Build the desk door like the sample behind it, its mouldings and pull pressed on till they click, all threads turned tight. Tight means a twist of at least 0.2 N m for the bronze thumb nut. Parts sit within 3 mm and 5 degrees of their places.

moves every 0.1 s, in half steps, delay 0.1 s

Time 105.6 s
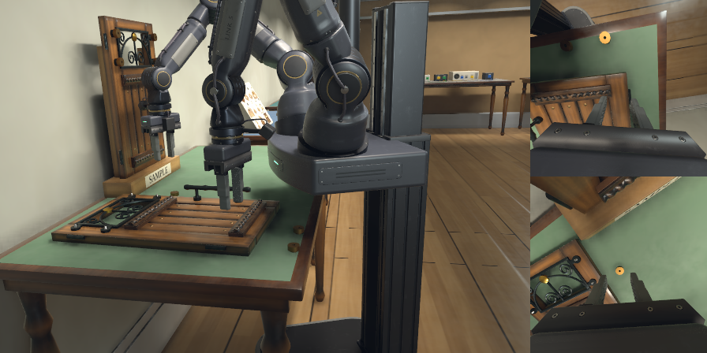C517 R422573561500600500563500578042e465461600 L479577457500600499454500411042e500444450

R545488601500520500500 L495506607502526501500
R547490602500520500500 L494506609502526501500
R545490599500520500500 L495506607502526501500
R543490599501520498500 L498508604500526500500
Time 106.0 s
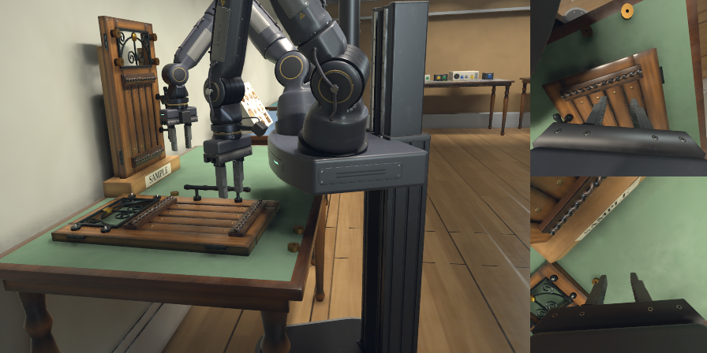C517 R432571583500600500573501568042e478455610 L477579480500600500438500422042e493445467

R545490599502520499500 L498508604500526500500
R545490601502520501500 L498506602502524501500
R544488597500520500500 L499504581502520501500
R545488599500520500500 L499502558502514501500
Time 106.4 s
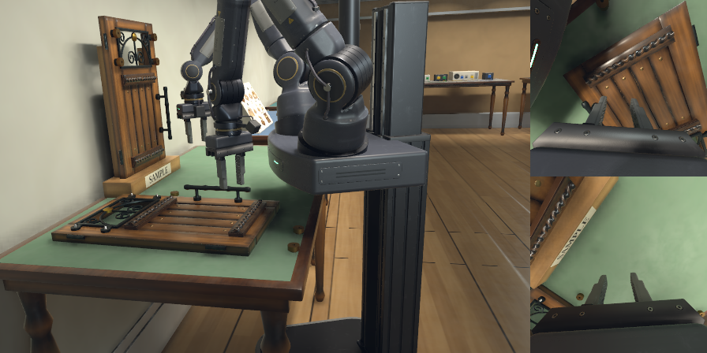C517 R441570605500600500583500556042e490451615 L476581503500600500424500435042e490447483

R544490597500520500500 L500500527
R544492597500520500500 L502500507500502500500
R545496599500520500500
R543504592502520499500
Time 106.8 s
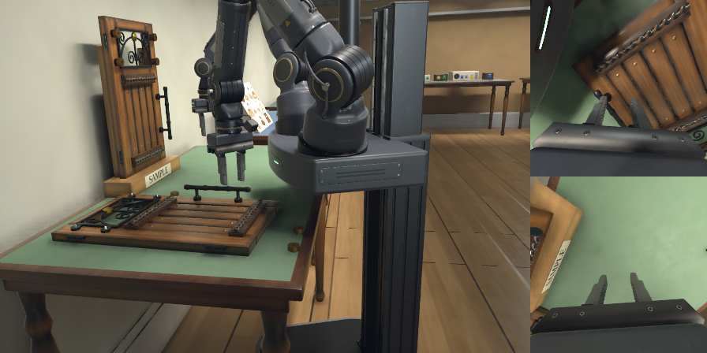C517 R450568627500600499590501543042e499449618 L476581511500600500420500440042e489449488

R532518566502516499500
R519528539500510500500
R510520516500506500500
R503506503
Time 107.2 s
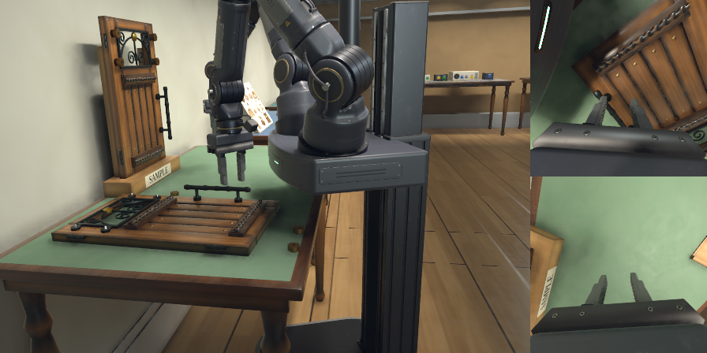C517 R456572642500600499595500532042e501451622 L476581511500600500420500440042e489449488

hold
hold
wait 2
R503496497
R504496495 L501500496
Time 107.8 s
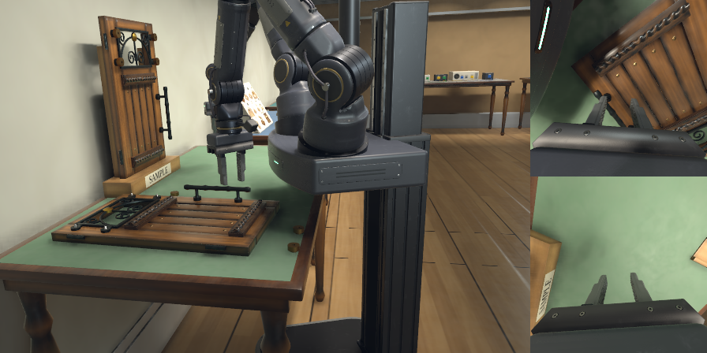C517 R457573643500600500595500531042e501452623 L476581511500600500420500440042e489449488

L502500494
hold
hold
hold
